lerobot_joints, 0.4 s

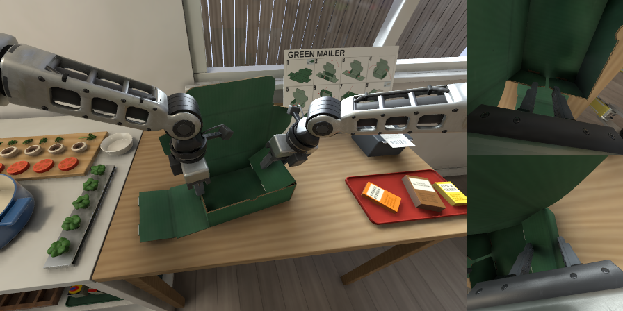R joints 96 51 -115 111 78 -48 53, 461 -163 71, 28 27 -92, 22 -95 -21, 49. L joints 107 17 -121 104 98 -61 5, 404 46 83, 5 1 -100, -97 -23 -5, 29. Torso joints 418. Base. Head -7 46. Camera 118 -9 472, 69 -8 -72, -12 -99 0
{"right_j1.pos": 95.9, "right_j2.pos": 51.0, "right_j3.pos": -115.0, "right_j4.pos": 111.1, "right_j5.pos": 77.7, "right_j6.pos": -47.9, "right_j7.pos": 53.3, "right_grip.pos": 44, "left_j1.pos": 107.0, "left_j2.pos": 16.6, "left_j3.pos": -121.4, "left_j4.pos": 103.8, "left_j5.pos": 97.9, "left_j6.pos": -61.2, "left_j7.pos": 4.8, "left_grip.pos": 27, "t1.pos": 417.9, "forward.pos": 0.0, "left.pos": 0.0, "turn_left.pos": 0.0, "pan.pos": -6.8, "tilt.pos": 45.9}

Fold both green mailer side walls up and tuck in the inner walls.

{"right_j1.pos": 95.7, "right_j2.pos": 44.4, "right_j3.pos": -120.2, "right_j4.pos": 112.5, "right_j5.pos": 60.7, "right_j6.pos": -53.4, "right_j7.pos": 67.4, "right_grip.pos": 36, "left_j1.pos": 106.0, "left_j2.pos": 16.5, "left_j3.pos": -121.9, "left_j4.pos": 103.2, "left_j5.pos": 97.9, "left_j6.pos": -60.9, "left_j7.pos": 4.2, "left_grip.pos": 28, "t1.pos": 415.5, "forward.pos": 0.0, "left.pos": 0.0, "turn_left.pos": 0.0, "pan.pos": -6.8, "tilt.pos": 45.9}
